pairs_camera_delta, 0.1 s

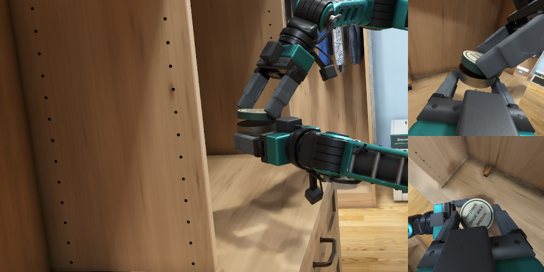R 101 -53 1237, -50 85 -16, -49 -13 86, 80. L 100 3 1243, -49 -13 86, 87 -19 46, 74. Camera 416, -10 -97 -21

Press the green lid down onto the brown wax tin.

R: position x=-1 y=+5 z=+0 grip=-20 | L: position x=+0 y=+0 z=+0 grip=-14
